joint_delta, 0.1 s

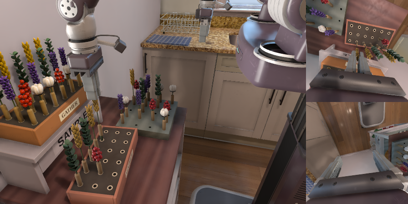R joints 26 5 32 126 0 17 -27, 285 -300 248, 0 0 -100, 0 100 0, 94. L joints 11 42 18 80 0 41 0, 513 274 221, -1 0 -100, -19 98 0, 11. Torso joints 915. Base. Camera 196 694 511, 27 -80 -54, -95 -32 -1

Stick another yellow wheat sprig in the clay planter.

L500514506495500485500499 B500500500
